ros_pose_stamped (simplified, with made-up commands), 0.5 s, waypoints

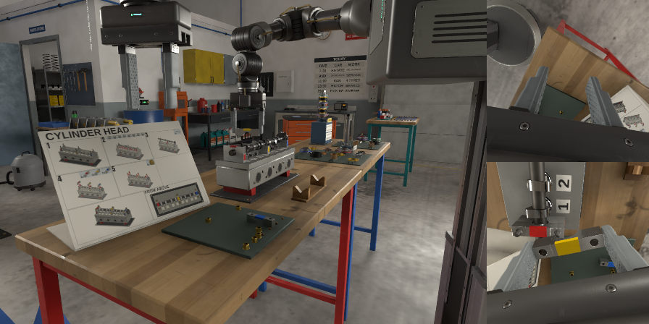R 477 -331 227, 0 1 -100, -100 -1 0, 80. L 447 280 335, 0 1 -100, 100 5 0, 48. Base. Camera 196 679 343, 27 -94 -21, -96 -28 0
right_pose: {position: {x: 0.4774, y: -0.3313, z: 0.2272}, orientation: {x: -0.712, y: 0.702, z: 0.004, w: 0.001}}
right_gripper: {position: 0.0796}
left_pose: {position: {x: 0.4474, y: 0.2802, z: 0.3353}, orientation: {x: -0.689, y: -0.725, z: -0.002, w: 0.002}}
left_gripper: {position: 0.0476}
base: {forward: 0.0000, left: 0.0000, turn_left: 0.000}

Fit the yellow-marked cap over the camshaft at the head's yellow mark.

right_pose: {position: {x: 0.4786, y: -0.4780, z: 0.2465}, orientation: {x: -0.632, y: 0.775, z: -0.001, w: 0.001}}
right_gripper: {position: 0.0696}
left_pose: {position: {x: 0.4474, y: 0.2805, z: 0.3352}, orientation: {x: -0.689, y: -0.725, z: -0.002, w: 0.002}}
